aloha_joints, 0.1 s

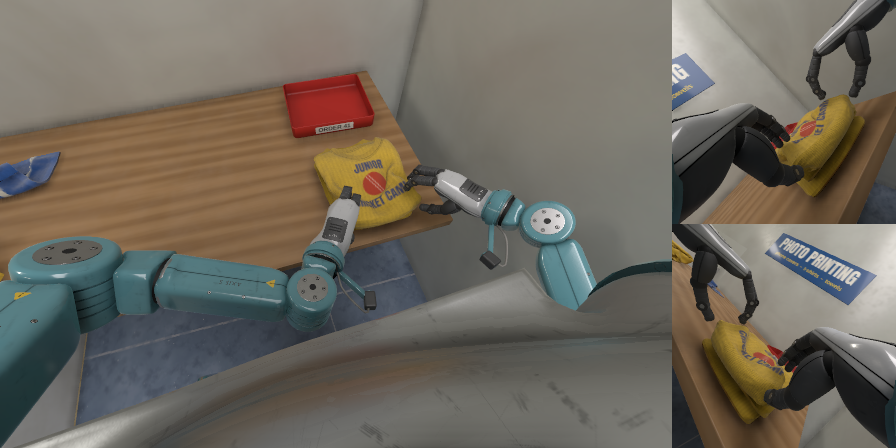R joints -23 15 25 124 82 -49 -59, 377 -285 92, 51 29 -81, 70 40 59, 42, tips 15 18 125, 21 75 125, 4 75 125. L joints 63 6 -112 109 -25 -79 97, 376 -132 90, 49 -31 -81, -69 43 -59, 42, tips 15 -18 124, 21 -75 125, 4 -75 125. Torso joints 328. Base. Head -18 61. Camera 122 -20 566, 45 -15 -88, -31 -95 0
[1.092, 0.102, -1.954, 1.908, -0.431, -1.381, 1.686, 0.43, 0.015, -0.018, 0.124, 0.021, -0.075, 0.125, 0.004, -0.075, 0.125, -0.400, 0.265, 0.437, 2.160, 1.423, -0.857, -1.032, 0.43, 0.015, 0.018, 0.125, 0.021, 0.075, 0.125, 0.004, 0.075, 0.125, 0.328, 0.000, 0.000, 0.000, -0.317, 1.072]

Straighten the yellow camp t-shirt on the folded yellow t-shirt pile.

[1.171, 0.128, -1.879, 2.010, -0.212, -1.404, 1.599, 0.43, 0.015, -0.019, 0.124, 0.021, -0.075, 0.125, 0.004, -0.076, 0.125, -0.375, 0.307, 0.435, 2.296, 1.148, -0.924, -0.677, 0.43, 0.015, 0.018, 0.124, 0.021, 0.075, 0.125, 0.004, 0.075, 0.125, 0.328, 0.000, 0.000, 0.000, -0.317, 1.072]
